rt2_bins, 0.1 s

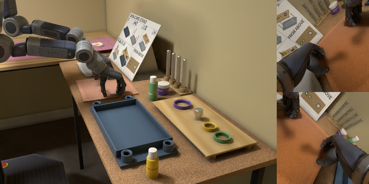R 475 -237 17, 2 0 -100, 99 15 2, 47, tips 15 11 124, 21 73 126, 4 73 126, -13 69 122, -27 75 109. L 486 -46 17, 3 -1 -100, -96 27 -3, 45, tips 14 -12 124, 21 -73 126, 4 -72 126, -12 -70 122, -28 -75 109. Base. Camera 166 -1312 521, 34 85 -41, 93 -37 -1

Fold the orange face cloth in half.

0 128 128 128 128 128 128 175 128 128 128 128 126 128 128 127 128 128 127 128 128 126 128 128 128 128 128 128 128 181 128 128 128 128 130 128 128 129 127 128 130 128 128 129 128 128 128 128
